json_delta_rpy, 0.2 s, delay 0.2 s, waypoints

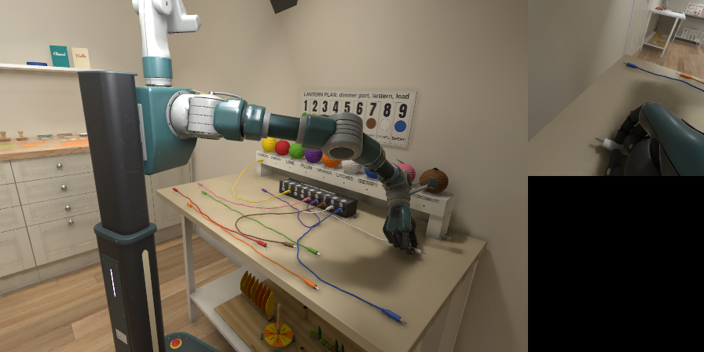R 326 -684 11, -9 -44 -89, -98 21 0, 0, tips 17 37 105, 18 58 107, 6 44 64, -10 41 57, -22 41 52. Base. Camera -493 -642 442, 84 47 -29, 49 -87 2

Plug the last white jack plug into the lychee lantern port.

{"arm": {"position": {"x": 4.4, "y": 20.3, "z": 50.5}, "rotation": {"roll": -0.3, "pitch": -1.2, "yaw": 5.5}, "thumb": {"thumb_x": 1.0, "thumb_y": 2.6, "thumb_z": -0.6}, "index": {"index_x": 1.0, "index_y": -3.4, "index_z": -1.6}, "middle": {"middle_x": 0.0, "middle_y": -0.1, "middle_z": 0.3}, "ring": {"ring_x": -0.5, "ring_y": 1.5, "ring_z": -0.5}, "little": {"little_x": 0.4, "little_y": 0.0, "little_z": 0.0}}, "base": {"forward": -0.1, "left": 0.1, "turn_left": 0.0}}
